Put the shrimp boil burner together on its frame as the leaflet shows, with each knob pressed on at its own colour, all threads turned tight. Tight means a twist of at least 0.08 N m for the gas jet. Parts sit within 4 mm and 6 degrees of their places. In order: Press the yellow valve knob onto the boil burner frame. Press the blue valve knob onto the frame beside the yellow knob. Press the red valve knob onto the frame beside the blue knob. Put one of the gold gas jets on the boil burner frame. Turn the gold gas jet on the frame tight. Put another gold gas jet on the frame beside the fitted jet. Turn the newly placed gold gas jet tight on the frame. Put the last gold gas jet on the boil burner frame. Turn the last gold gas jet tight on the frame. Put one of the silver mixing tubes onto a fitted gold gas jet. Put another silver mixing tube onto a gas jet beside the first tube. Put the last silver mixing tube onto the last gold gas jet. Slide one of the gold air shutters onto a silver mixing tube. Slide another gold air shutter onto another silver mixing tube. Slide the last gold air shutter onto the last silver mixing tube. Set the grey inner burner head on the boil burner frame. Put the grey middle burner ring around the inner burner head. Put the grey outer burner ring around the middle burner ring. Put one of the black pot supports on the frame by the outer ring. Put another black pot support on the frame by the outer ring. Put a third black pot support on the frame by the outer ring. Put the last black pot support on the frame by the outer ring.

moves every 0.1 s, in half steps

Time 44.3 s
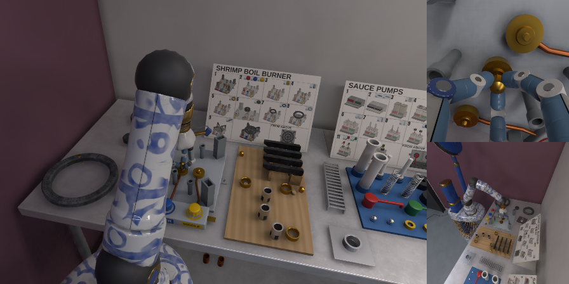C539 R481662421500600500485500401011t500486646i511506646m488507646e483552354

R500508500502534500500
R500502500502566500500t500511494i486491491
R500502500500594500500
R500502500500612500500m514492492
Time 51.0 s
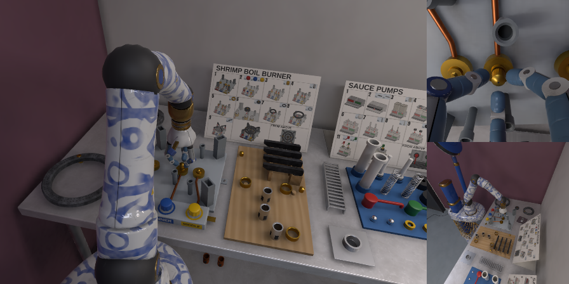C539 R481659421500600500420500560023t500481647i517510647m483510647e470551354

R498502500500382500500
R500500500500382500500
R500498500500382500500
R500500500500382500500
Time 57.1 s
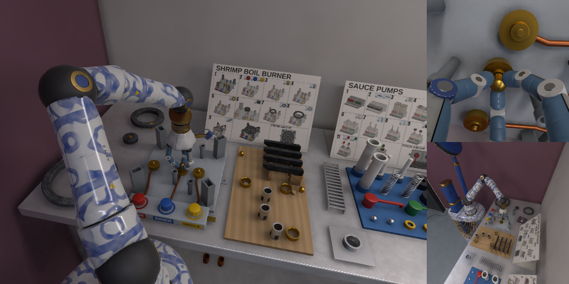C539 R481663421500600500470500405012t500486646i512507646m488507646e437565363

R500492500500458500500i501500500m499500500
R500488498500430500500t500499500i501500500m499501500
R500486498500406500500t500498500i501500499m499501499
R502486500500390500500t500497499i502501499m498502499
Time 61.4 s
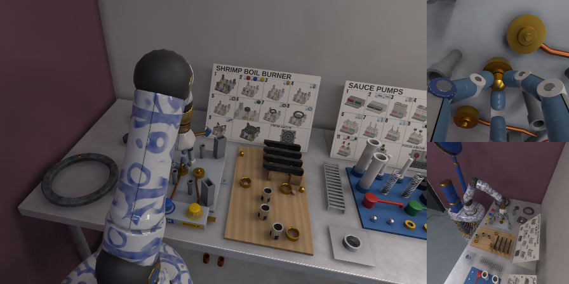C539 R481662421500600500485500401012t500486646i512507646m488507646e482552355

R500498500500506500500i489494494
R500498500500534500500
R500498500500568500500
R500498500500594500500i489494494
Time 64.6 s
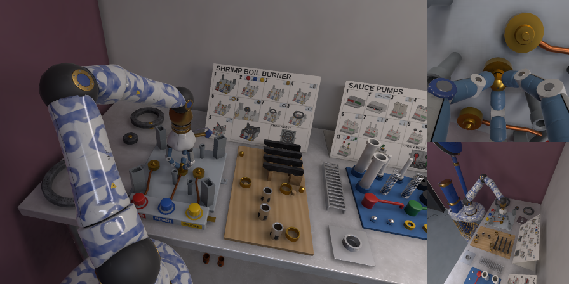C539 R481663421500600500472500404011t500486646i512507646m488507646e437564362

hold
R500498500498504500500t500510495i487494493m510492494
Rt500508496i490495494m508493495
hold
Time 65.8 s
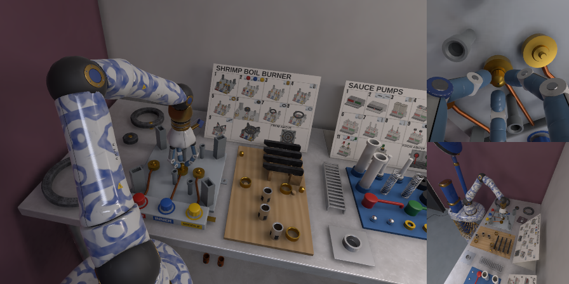C539 R481660421500600500546500411019t500482646i515509647m485509646e443559360

R500496498500382500500t500498500i502501500m498501500
R500498500500382500500e533484490
R500500500500382500500t500499500i501501500
R500500500500382500500
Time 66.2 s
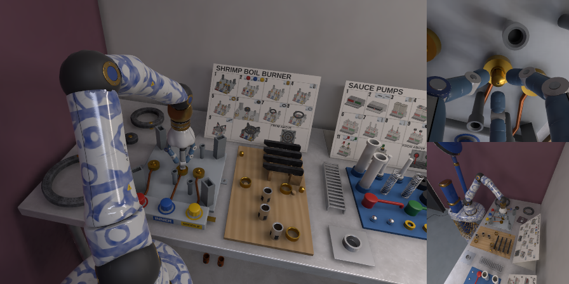C539 R481660421501600500595499468022t500481646i517510647m483510646e451555358

R502498500500384502500
R500500500500384502500
R500500500500382500500
R500498500500382500500
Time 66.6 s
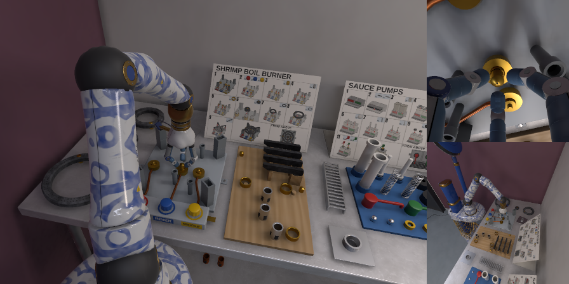C539 R481660421500600501586500552023t500480646i517510647m483510646e458553356

R500500500498382500500
R500500500498384500500e520496498
R500500500500384500500
R500498500500382500500
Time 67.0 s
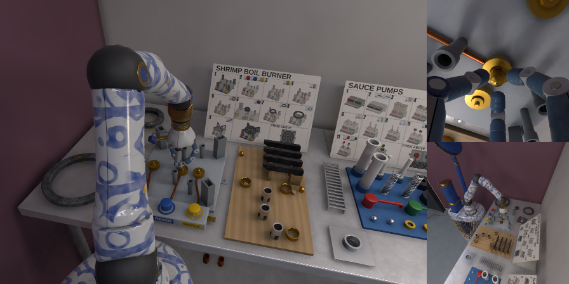C539 R481660421500600500505500600023t500480646i517510647m483510646e463552356

R502500500500382500500
R500500500500382500500
R500500500500384500500
R500498500500384500500
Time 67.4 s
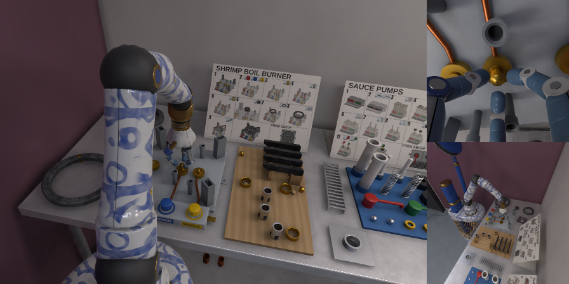C539 R481660421500600500427500568023t500480646i517510647m483510646e469551355

R500498500498382500500
R500500500498382498500
R500502500500382500500
R500500500500382500500e516498496
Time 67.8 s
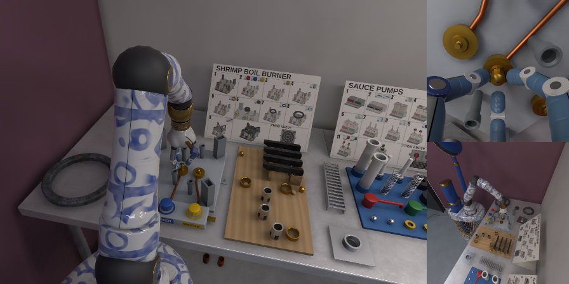C539 R481660421500600500400500499023t500480646i517510647m483510646e474551355

R502500500500382500500
R500502500500382500500
R500506500500382500500
R500510498500382500500
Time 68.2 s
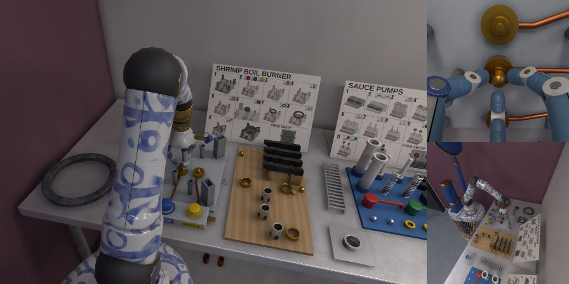C539 R481661421500600500446500416023t500480646i517510647m483510646e478551354

R500514498500390500500
R500508500500430500500
R500502500500474500500
hold
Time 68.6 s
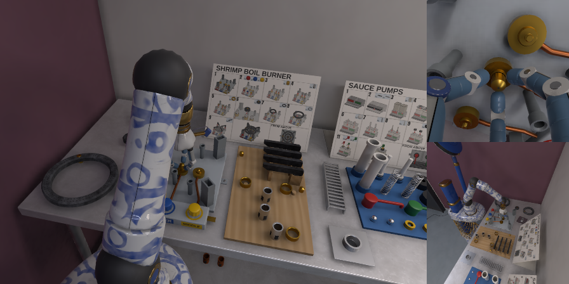C539 R481662421500600500485500401023t500480646i517510647m483510646e482552355

hold
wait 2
R500500500
R500502500
hold
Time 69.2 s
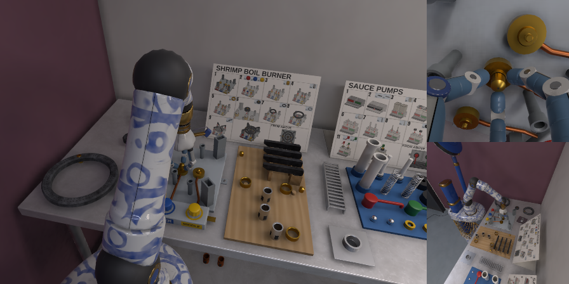C539 R481663421500600500484500401023t500480646i517510647m483510646e482552355

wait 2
Rt500504500i496497500m503498500
hold
Rt500504500i495497500m504498500
Rt500504500i496498499m504498500
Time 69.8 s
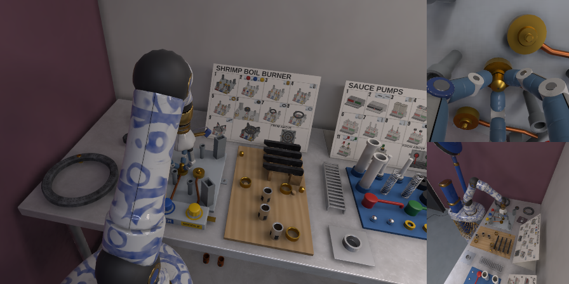C539 R481663421500600500484500401016t500484646i514508647m486508646e482552355

Rt500501500m501499500
Rt500504498i493496496m505497497
Rt500507496i489494494m509495494
Rt500508496i488493493m510494494
R500498500500518500500
R500498500500550500500
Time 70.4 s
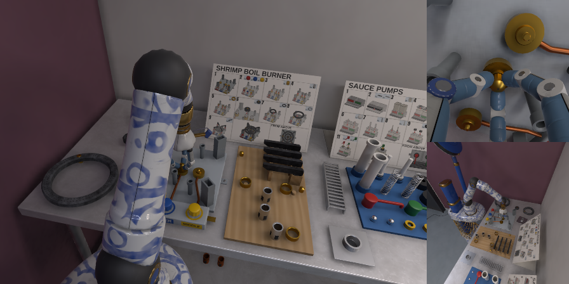C539 R481663421500600500475500403012t500486646i513507646m488507645e482552355

R500498500500582500500
R500498500500604500500t500508496i487494493m510494494
R500498500500614500500t500509495i486493492m512493493
R500498500500618500500t500511494i484492491m513492492
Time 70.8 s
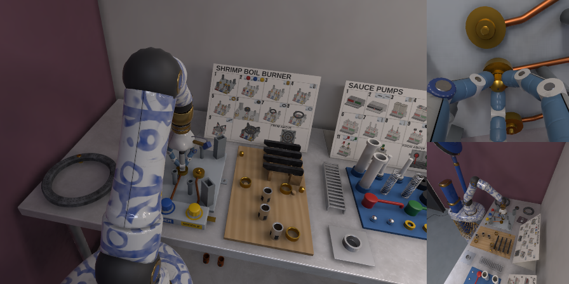C539 R481663421500600500414500448012t500486646i513506646m488507645e478552356

R500498500502618500500
R500498500502618500500t500510495
R500498500500618500500
R500498500500620500500
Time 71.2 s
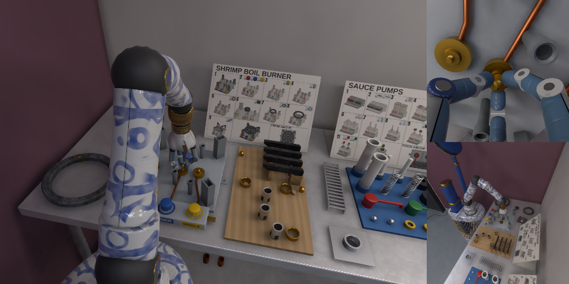C539 R481663421500600500405500533012t500486645i512506646m488507645e473552356

R500498500500620500500
R500498500500618500500
R500498500500618500500
R500498500500618500500e468502504
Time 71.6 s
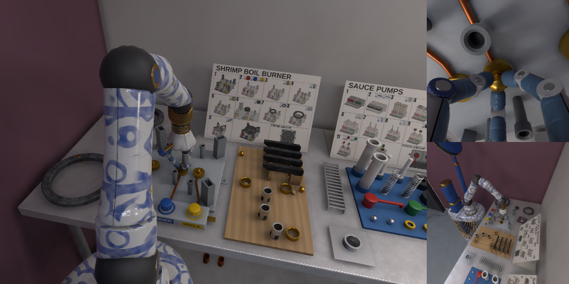C539 R481663421500600500465500594011t500486645i512506646m488507645e468552357

R500498500502618500500
R500498500502618500500
R500498500500618500500
R500498500500620500500
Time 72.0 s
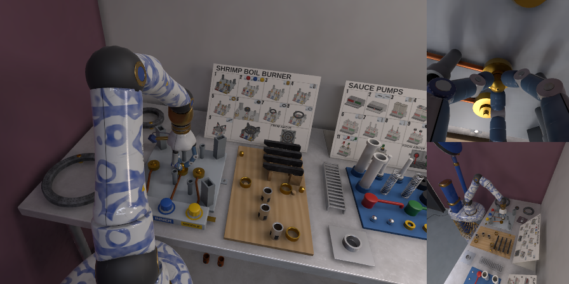C539 R481663421500600500540500592011t500486646i512506646m488507645e462553358

R500498500500618500500
R500498500500618500500
R500498500500618500500i484494491m513491492
R500498500502620500500e462512504
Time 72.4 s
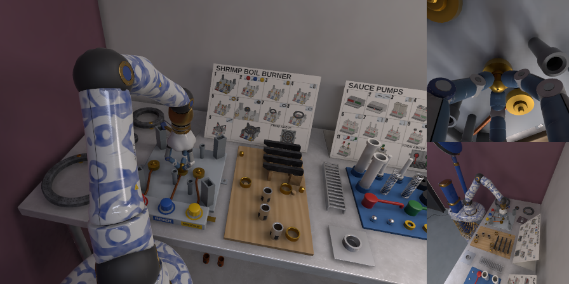C539 R481663421500600500599500517011t500486646i512506646m488507645e456554359

R500498500500618500500
R500498500500618500500
R500498500500618498500
R500498498500618498500
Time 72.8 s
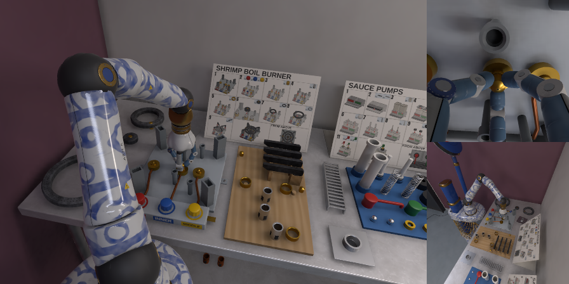C539 R481663421500600500576500435011t500486645i512507646m488507645e448558360

R500498500500602500500
R500498500500574500500
R500498500500554500500
R500498500500548500500
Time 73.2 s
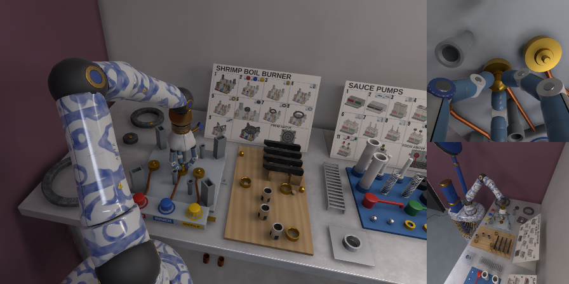C539 R481663421500600500532500405012t500487645i513506646m489508645e443560361

R500498500500548500500
R500498500500548500500e478514504
R500498500500548500500i483496491m511488492
R500498500500546500500
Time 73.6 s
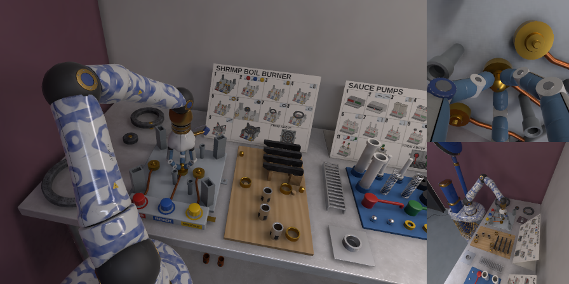C539 R481663421500600500497500400011t500487645i513504646m490510645e439563362

R500498500500546500500i482498492m510486492
R500498500500548500500
R500498498500536500500i481500492m508484492
R498498500500518500500
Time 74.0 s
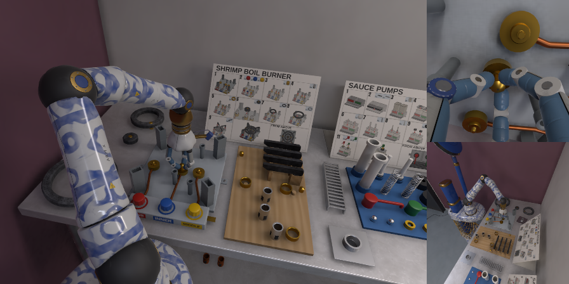C539 R481663421500600500468500405011t500487645i513502646m490511645e436565363

R498498500i481503492m508482492
R500500500500498500500
Ri481504492m507481491
hold
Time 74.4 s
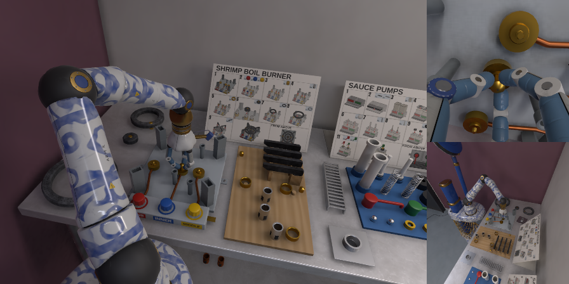C539 R481663421500600500469500405011t500487645i512503646m490510645e436565363

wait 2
Rt501508496i487500494m508488493
Rt500503499i495501499m502495499
Rt500499500i500501500m499500500
Rt500498500i501501500
Rt500498500i501502500m498500500
Rt500498500i501502500m498500500
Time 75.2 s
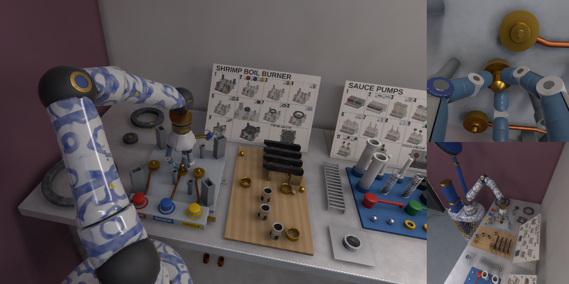C539 R481663421500600500469500405016t500484646i515504646m488512646e436565363

Rt500497500i502503500m496501500
Rm497501500
Rm499501500
Rt500499500i502503500m498499500
R502496498t500498500i502503500
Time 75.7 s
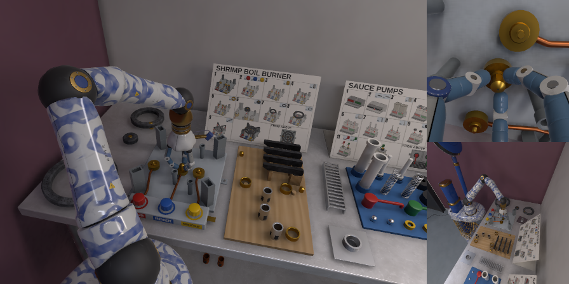C539 R481663421500600500469500405021t500482646i517506646m485512646e436565363

R509480495500494500500t500498501i502503501m497498501
R523464489500482500500i501503501
R552468480500450500500t500499501
R579482471500414500500i500501500
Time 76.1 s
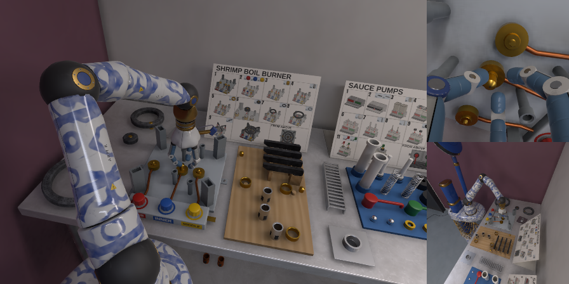C539 R485658420500600500479500402025t500480646i518510647m482511647e441561361

R587490472500396500500
R582494479500392500500
R575496490500392498500
R572498498500390498500
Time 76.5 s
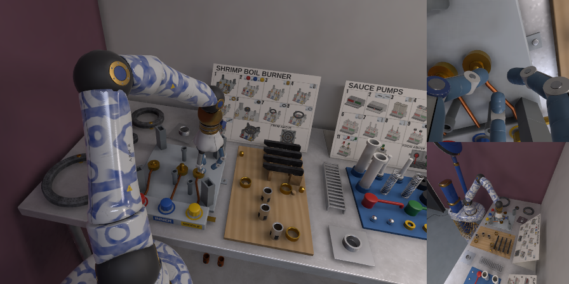C539 R504657414500600500560500420026t500479647i518510647m482510647e457556360

R567498509500390500500
R564498517500390500500
R559500526500390500500e551514521
R556500534500392500500
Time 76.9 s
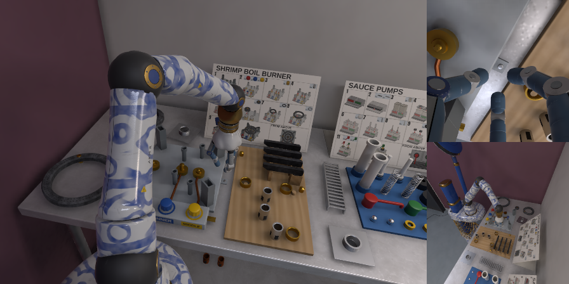C539 R518656418500600500599500489026t500479647i518510647m482510647e470557364

R551500543500392500500
R548500549502390500500
R541500558502390500500
R537500564500390500500
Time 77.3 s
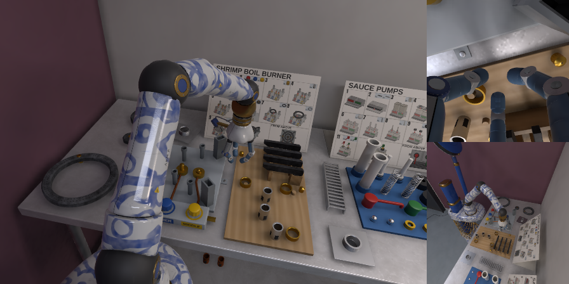C539 R527656426500600499583501556026t500479647i518510647m482510647e481563369

R532500575500392500500
R529500581502398500500
R522500574502418500500
R515500559502444500500
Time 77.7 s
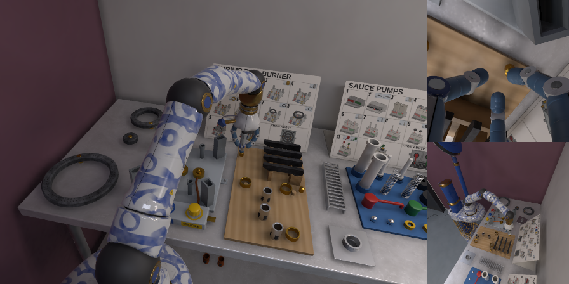C539 R534656444500600499515501599026t500479647i518510647m482510647e492576377

R506500534502472500500
hold
hold
hold
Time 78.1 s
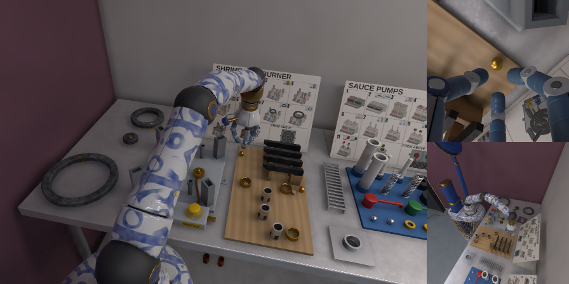C539 R535656448500600500503500600026t500479647i518510647m482510647e494580379

R500516498t500499500m499500500
R498532496
R498544496
R498548498502500500500
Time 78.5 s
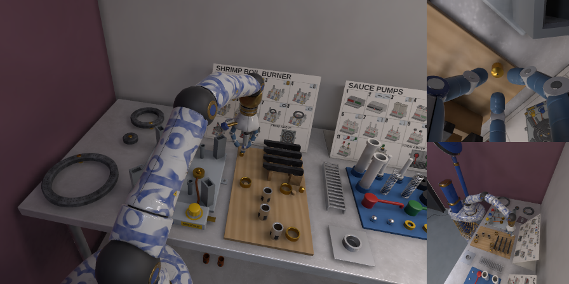C539 R535662448500600500503500600027t500478647i518510647m481510647e494581380

R498538500
R500526500
hold
R500504498
